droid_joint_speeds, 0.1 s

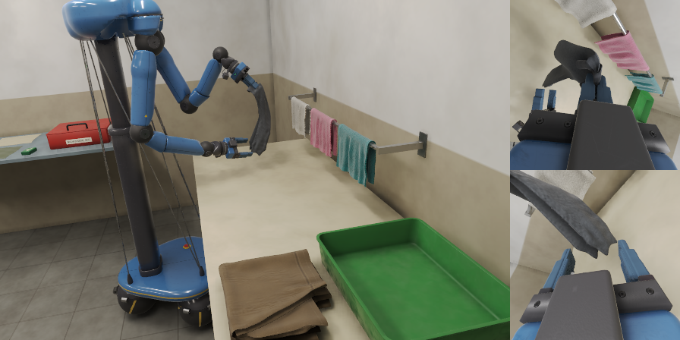R joints -22 -21 91 -154 -11 -162, 465 -83 135, 94 28 -18, 10 -74 -67, 72. L joints -32 20 126 -6 -101 59, 532 -46 425, 64 -29 -71, 28 -77 57, 7. Torso joints 787. Base. Camera 159 -1850 702, 17 92 -36, 97 -21 -7

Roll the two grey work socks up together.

[0.01, 0.13, -0.13, 0.07, 0.05, -0.05, 0.14, 0.00, 0.00, 0.00, 0.00, 0.00, 0.00, 1.00, 0.000, 0.000, 0.000, 0.00]
